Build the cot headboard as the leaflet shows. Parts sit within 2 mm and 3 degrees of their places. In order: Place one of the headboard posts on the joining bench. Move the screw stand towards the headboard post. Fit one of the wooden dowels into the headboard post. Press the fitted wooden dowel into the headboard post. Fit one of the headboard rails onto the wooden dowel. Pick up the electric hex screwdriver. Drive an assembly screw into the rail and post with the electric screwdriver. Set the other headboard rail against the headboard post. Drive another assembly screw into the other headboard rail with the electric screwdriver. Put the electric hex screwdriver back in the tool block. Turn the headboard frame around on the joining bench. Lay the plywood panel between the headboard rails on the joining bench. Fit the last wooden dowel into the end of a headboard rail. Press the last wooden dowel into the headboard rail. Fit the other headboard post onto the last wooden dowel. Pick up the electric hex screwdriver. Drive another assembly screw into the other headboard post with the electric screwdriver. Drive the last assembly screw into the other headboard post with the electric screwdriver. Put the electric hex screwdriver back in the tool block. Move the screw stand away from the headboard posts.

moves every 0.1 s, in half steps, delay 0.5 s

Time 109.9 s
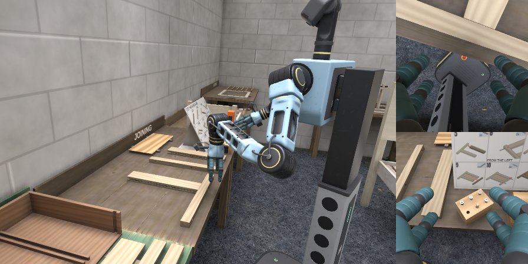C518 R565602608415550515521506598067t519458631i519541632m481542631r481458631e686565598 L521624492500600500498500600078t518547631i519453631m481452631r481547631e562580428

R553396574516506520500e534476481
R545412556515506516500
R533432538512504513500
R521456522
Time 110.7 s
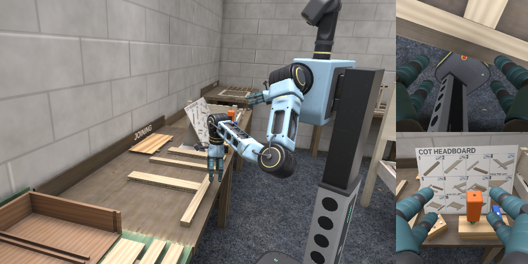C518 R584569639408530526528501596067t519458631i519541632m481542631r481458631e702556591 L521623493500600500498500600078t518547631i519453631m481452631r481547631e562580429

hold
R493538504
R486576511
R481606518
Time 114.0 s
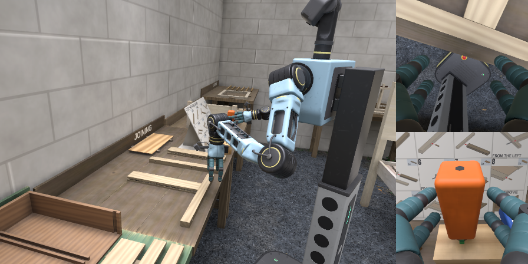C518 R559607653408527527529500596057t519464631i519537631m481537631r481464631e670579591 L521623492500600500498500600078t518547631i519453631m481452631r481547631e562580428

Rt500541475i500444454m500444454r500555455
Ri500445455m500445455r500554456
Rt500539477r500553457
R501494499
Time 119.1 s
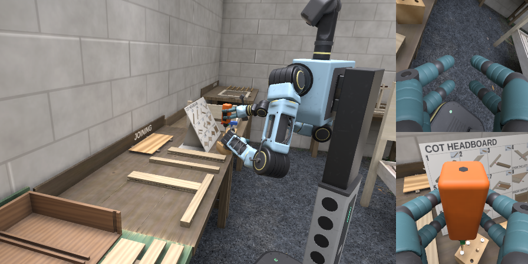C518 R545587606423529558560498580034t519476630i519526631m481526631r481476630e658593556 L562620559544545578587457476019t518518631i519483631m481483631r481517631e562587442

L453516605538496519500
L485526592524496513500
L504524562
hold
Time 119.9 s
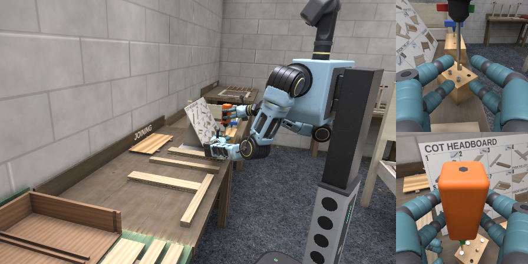C518 R545587607423529558560498580034t519476630i519526631m481526631r481476630e658593556 L541622595538507592593499462019t518518631i519482631m481482631r481518631e558590481

hold
hold
R503496500
hold
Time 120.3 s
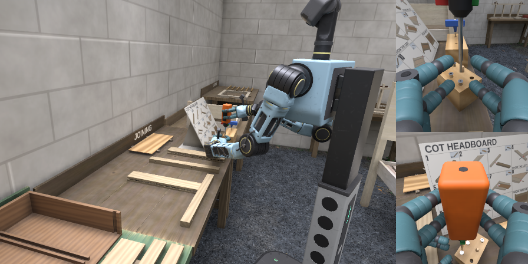C518 R545587606423529557560498580034t519476630i519526631m481526631r481476630e658593556 L542623597537507593593500463019t518518631i519482631m481482631r481518631e558588486

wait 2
R503510497
R502520496e506498500
R502524496499500501500
R500520497
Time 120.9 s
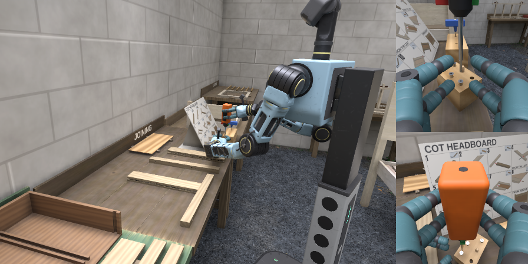C518 R545587607423529557560498580034t519476630i519526631m481526631r481476630e658593556 L542623598537507593593500463019t518518631i519482631m481482631r481518631e558588486

R501518499
R501514499
hold
R500504497
R502502496
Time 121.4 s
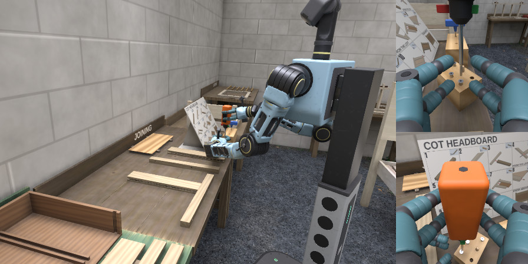C518 R545590607423529557560499580034t519476630i519526631m481526631r481476630e659593555 L542623598537507593593500463019t518518631i519482631m481482631r481518631e558588487

hold
R503500497
R504500499
R503500500
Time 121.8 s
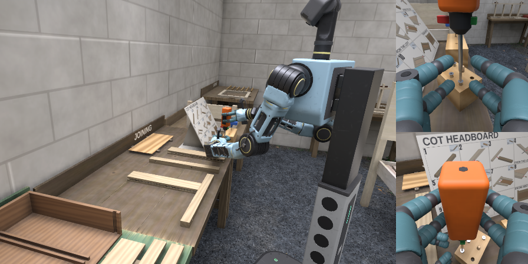C518 R545592607423529557560499580034t519476630i519526631m481526631r481476630e660593555 L542623598537507593593500463019t518518631i519482631m481482631r481518631e558588487

hold
hold
hold
R500492497
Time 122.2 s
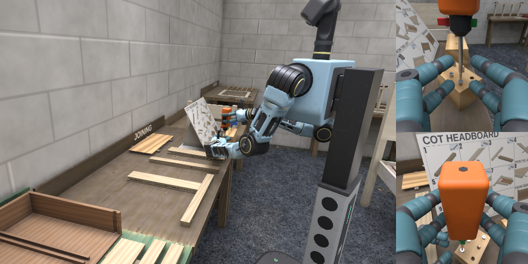C518 R545593607423529557560499580034t519476630i519526631m481526631r481476630e660593554 L542623598537507593593500463019t518518631i519482631m481482631r481518631e558588487

R500484497
R500474497
R501466499
R503460497
R501456499
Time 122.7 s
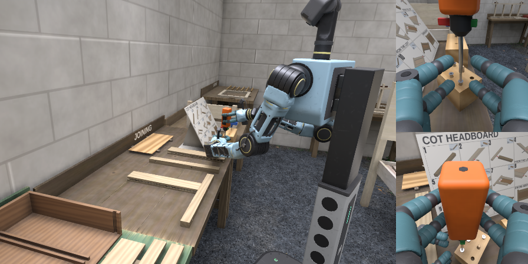C518 R545593607423529557560499580034t519476630i519526631m481526631r481476630e660593555 L542623598537507593593500463019t518518631i519482631m481482631r481518631e558588487

R501454499e488500517
R501456499e488500517
R501468499e491500514
R500480497501500501500
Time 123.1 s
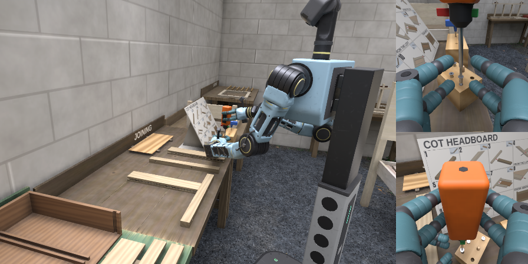C518 R545589607423529557560499580034t519476630i519526631m481526631r481476630e659593555 L542623598537507593593500463019t518518631i519482631m481482631r481518631e558588487

hold
hold
hold
R503498497
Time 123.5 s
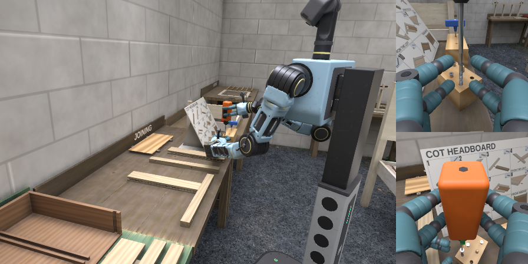C518 R545582607423529557560499580034t519476630i519526631m481526631r481476630e658593557 L542623598537507593593500463019t518518631i519482631m481482631r481518631e558588487

L503498503
L508498517
L513498531
L516498540
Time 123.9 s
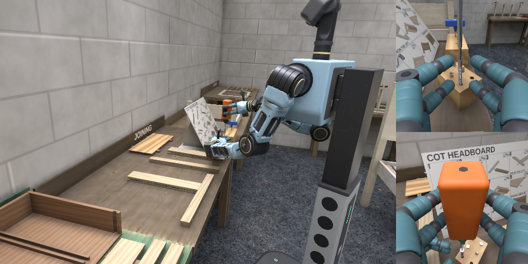C518 R545581607423528557560499580034t519476630i519526631m481526631r481476630e657593558 L542623598537507593593500463019t518518631i519482631m481482631r481518631e558588486

L516498540
L513498534
Rt499537480i500445453m500445453 L509498524
L507498513
L504498504
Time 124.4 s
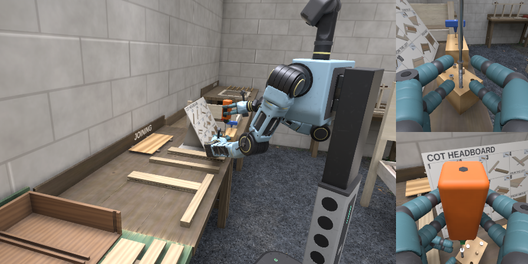C518 R545581607423528557560499580034t519476630i519526631m481526631r481476630e657593558 L543623601537507593593500463019t518518631i519482631m481482631r481518631e558587491

hold
hold
Lm500502500r500498500
Lm500504499r500496499
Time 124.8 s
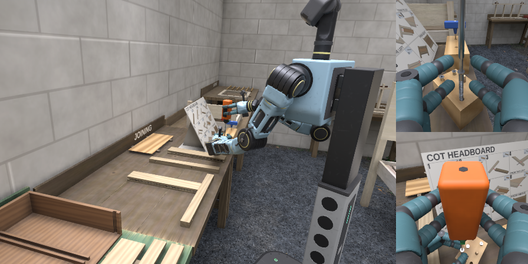C518 R545581607423528557560499580034t519476630i519526631m481526631r481476630e657593558 L545623606537507593593500463019t518518631i519482631m481482631r481518631e558585495

hold
Lm500504499r500496499
Lm500504498r500497499
Lm500504498r500497499
Lm500504499r500497500
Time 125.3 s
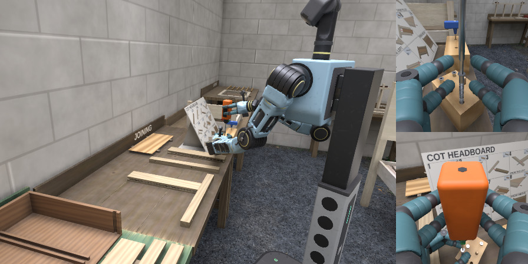C518 R545581607423528557560499580034t518476630i519526631m481526631r481476630e657593558 L545623607537507593593500463019t518518631i519482631m481483631r481517631e558584496

Lr500497500
L501498499m500503500r500497500
Lm500503499r500496499
Lm500504499r500496498
hold
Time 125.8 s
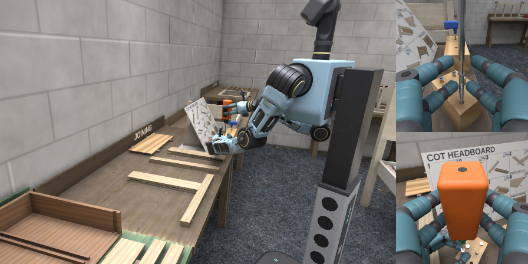C518 R545581607423528557560499580034t518476630i519526631m481526631r481476630e657593558 L545623607537507593593500463019t518518631i519482631m481488629r481513629e558584496

hold
R501490499
R501480499
R501464499
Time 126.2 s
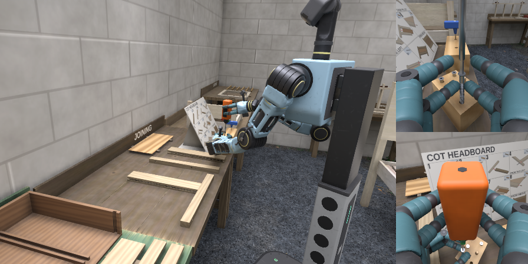C518 R545581607423528557560499580034t518475630i519526631m481526631r481476630e657593558 L545623607537507593593500463019t518518631i519482631m481490629r481510630e558584496

R502450496 L500496497
R502438496 L500486497
R502436496e470498520 L500478494
R500452497e477498519 L493476479
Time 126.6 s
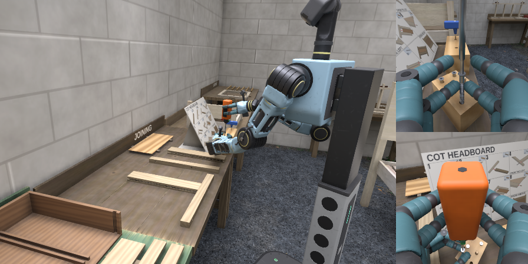C518 R545581607423528557560499580034t518475630i519526631m481526631r481476630e657593558 L545623607537507593593500463019t518518631i519482631m481490630r481510629e558584496

R501472499 L485480459
L482486443
L480490439
L486494453
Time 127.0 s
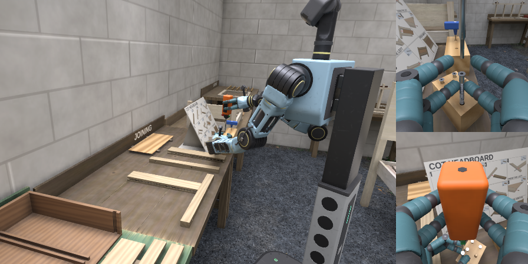C518 R545572607423528557560499580034t518475630i519526631m481526631r481476630e653593560 L545622607537507593593500463019t518518631i519482631m481490630r481510629e558585495

hold
L497498489
hold
hold
